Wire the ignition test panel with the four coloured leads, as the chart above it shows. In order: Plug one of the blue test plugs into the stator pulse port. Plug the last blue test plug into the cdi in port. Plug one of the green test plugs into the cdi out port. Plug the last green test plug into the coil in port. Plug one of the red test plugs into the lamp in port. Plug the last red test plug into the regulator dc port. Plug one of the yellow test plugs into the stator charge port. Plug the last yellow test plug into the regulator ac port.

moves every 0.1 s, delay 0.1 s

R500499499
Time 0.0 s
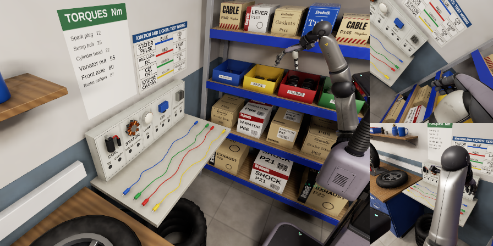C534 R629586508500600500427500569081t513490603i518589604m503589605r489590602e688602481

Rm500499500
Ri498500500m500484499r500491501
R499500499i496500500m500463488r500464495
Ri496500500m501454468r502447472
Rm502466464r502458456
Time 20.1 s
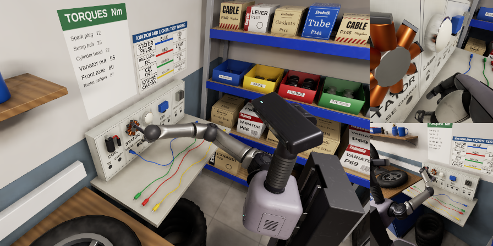C534 R454671467442580515541513590014t513520604i513558606m505536559r492534554e539652463

R543490543508480481500m500500502
R542493544508479481500m500500502
R541494544508479480500
R541496545508479481500e540505520
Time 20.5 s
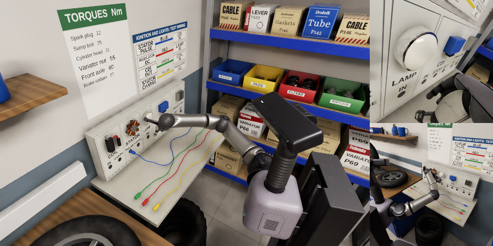C534 R470668482458590511518497598014t513520605i513558606m505536561r492534555e554649474

R540497545508479481500e539507517
R540499545508479481500e539510515
R540501545509479481500
R539503545509479481500
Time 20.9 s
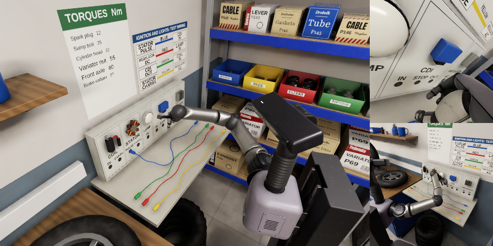C534 R484667498477597511491486599014t513520605i513558606m505536562r492534555e569651481

R538504545509479481500
R537506544508479480500
R537507544509479480500
R536510544509479480500
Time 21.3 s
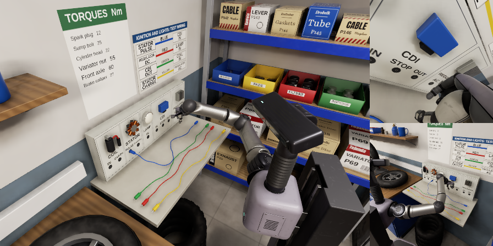C534 R498669514496598518463482591014t513520605i513558606m505536562r492534555e581654484

R536511544509479481500
R534514543509478481500
R533517541509478480500
R530520539509478480500
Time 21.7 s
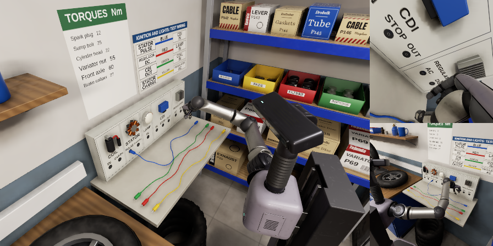C534 R511673530513595529437485576014t513520605i513558606m505536562r492534555e590658484

R527524536508479481500
R520526529507482483500
R514526522506485486500
R507522513505490491500
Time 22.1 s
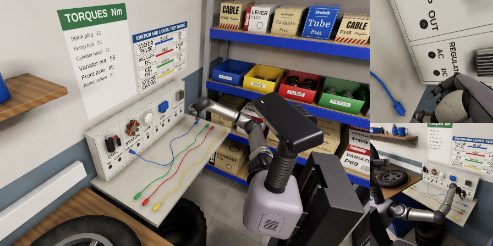C534 R521681544525587543418495557014t513520605i513558606m505536562r492534555e596662484

R503517507
R501510502
R500504500
R499500499500500500500
